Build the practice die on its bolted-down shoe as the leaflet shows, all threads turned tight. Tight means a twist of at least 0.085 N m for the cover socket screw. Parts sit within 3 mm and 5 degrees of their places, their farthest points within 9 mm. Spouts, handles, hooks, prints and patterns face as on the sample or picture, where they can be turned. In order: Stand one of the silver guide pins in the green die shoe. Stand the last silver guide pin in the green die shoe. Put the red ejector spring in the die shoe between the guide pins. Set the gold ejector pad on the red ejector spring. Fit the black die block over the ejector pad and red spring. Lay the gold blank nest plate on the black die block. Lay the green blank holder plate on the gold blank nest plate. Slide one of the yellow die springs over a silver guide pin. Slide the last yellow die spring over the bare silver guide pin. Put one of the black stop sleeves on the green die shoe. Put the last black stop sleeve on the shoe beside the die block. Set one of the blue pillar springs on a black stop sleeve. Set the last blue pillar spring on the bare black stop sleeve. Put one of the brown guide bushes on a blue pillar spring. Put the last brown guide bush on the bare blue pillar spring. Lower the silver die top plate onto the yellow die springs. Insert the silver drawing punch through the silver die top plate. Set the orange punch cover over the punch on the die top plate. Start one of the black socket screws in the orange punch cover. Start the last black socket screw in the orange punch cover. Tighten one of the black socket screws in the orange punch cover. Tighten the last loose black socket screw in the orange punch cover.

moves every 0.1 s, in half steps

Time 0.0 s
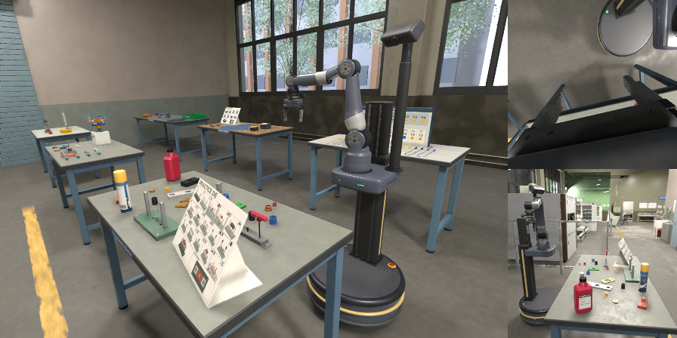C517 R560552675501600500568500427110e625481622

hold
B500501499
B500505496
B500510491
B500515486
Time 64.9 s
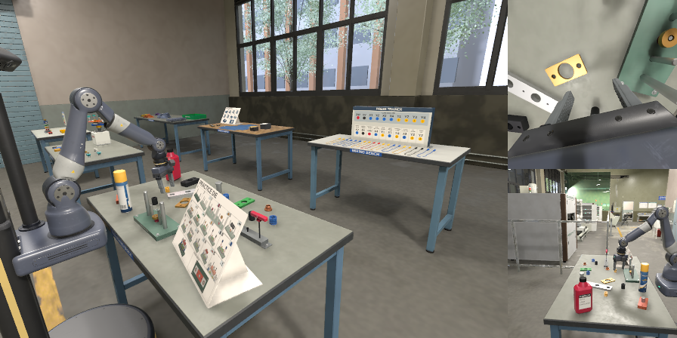C517 R389619572510599502474505404074e337505526

R506512600502464494500
R506514602502464492500
R506514602502464492500
R506512598500464494500
R504512598500464494500
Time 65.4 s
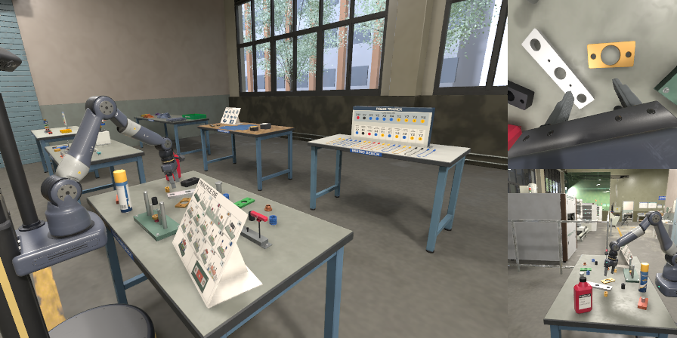C517 R391623600515599507509505401074e341514542

R504512598502464492500
R504512598502466492500
R504512600502464494500
R504512598502464494500
R504512600502464492500
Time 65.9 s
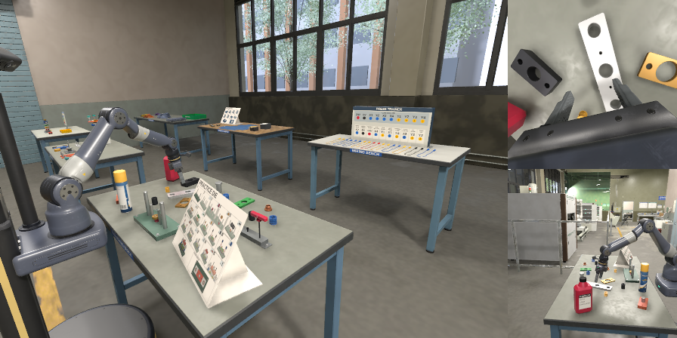C517 R393627628517598512542504409074e344527558

R504510598502464492500
R504510600502464494500
R504510596502466494500
R504510586502470494500
R504508572502474494500
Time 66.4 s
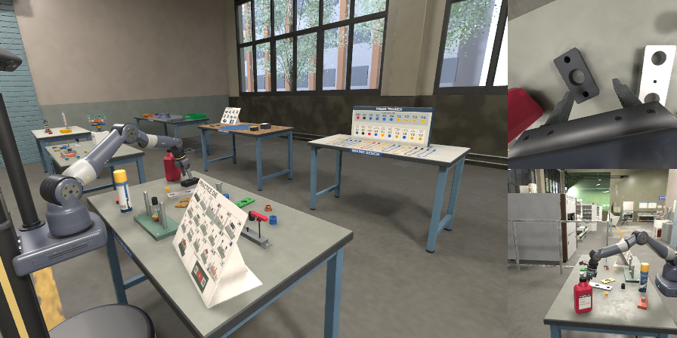C517 R394630655518597518569501427074e346546572

R502504554502480496500
R500502536502486496500
R502500520502492498500
R502498510
R502498502500498500500
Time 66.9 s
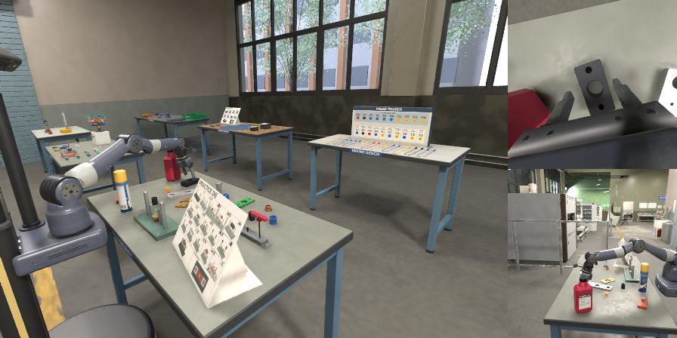C517 R394632665518596521577500436074e347558577

hold
R500498498
hold
R500502496
R500516494500498500500
R502530492500496500500
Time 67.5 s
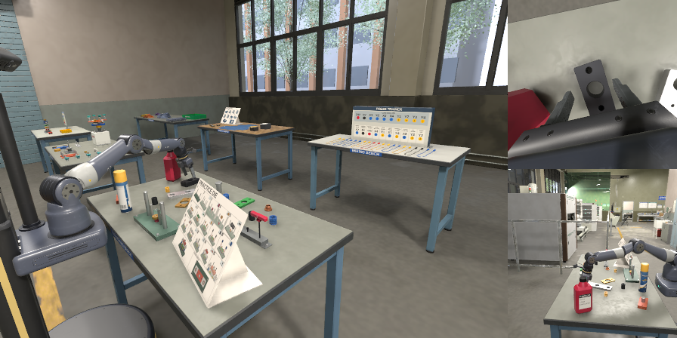C517 R394633664518596521578499437074e347559578

R502538494500496500500
R500538496
R500526498
R500512498
R500502498
